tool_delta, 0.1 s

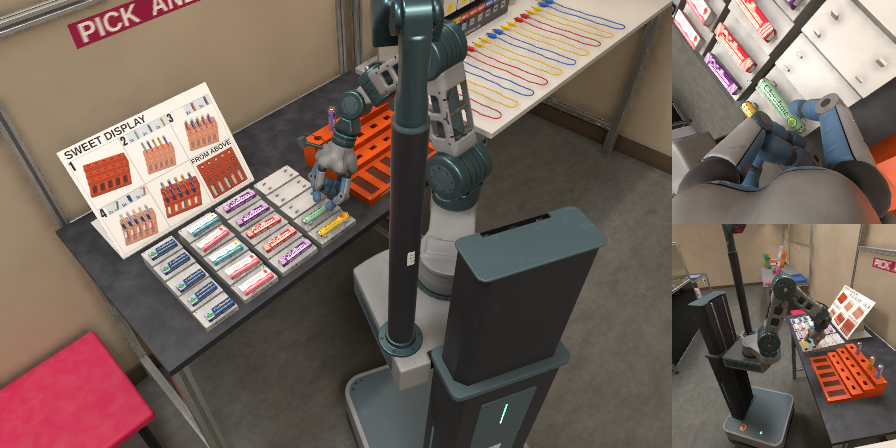R -88 962 1036, -35 88 -33, 64 48 60, 0, tips 0 23 126, 22 0 158, 0 -18 94, -22 0 158. Base. Camera 1875, -4 71 70, 100 6 0

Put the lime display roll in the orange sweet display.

R500509517500500500501t500506493i500500500m500495501r500500501 B500500500
